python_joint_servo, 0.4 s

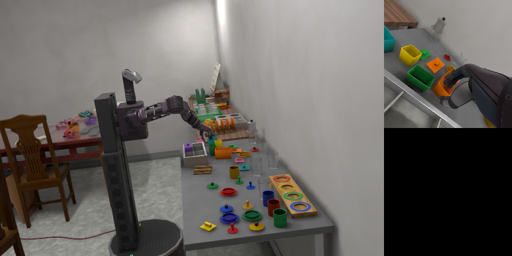R joints 112 33 -124 122 50 -63 103, 495 -69 122, 5 1 -100, 100 1 5, 26, tips 12 20 105, 20 59 106, 5 58 105, -9 34 55, -18 32 50. Torso joints 616. Base. Camera 371 -2125 752, 2 97 -25, 99 -5 -11
arm.servo_j([1.958, 0.568, -2.171, 2.126, 0.878, -1.108, 1.805])
arm.gripper.move(0.026)
arm.move_thumb(0.012, 0.020, 0.105)
arm.move_index(0.020, 0.059, 0.106)
arm.move_middle(0.005, 0.058, 0.105)
arm.move_ring(-0.009, 0.034, 0.055)
arm.move_little(-0.018, 0.032, 0.050)
torso.move(0.616)
base.move(0.000, 0.000, 0.000)

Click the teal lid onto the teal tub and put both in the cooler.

arm.servo_j([1.928, 0.655, -2.199, 2.035, 0.859, -1.026, 1.702])
arm.move_thumb(0.013, 0.020, 0.105)
arm.move_index(0.019, 0.059, 0.105)
arm.move_middle(0.005, 0.058, 0.106)
arm.move_little(-0.017, 0.033, 0.049)
torso.move(0.623)
